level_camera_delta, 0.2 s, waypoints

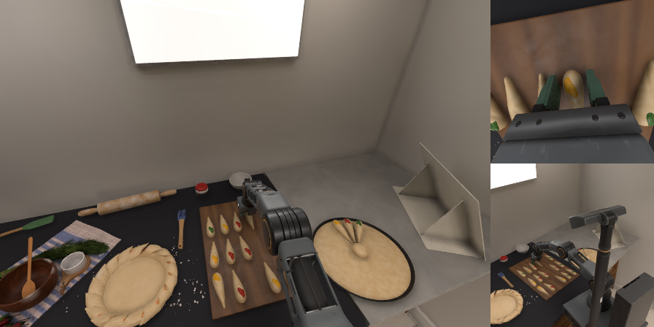R 8 709 714, -11 93 35, 95 0 30, 44. Base. Camera 739, 0 54 84, 100 0 0

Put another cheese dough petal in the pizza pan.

R500500500500500500482
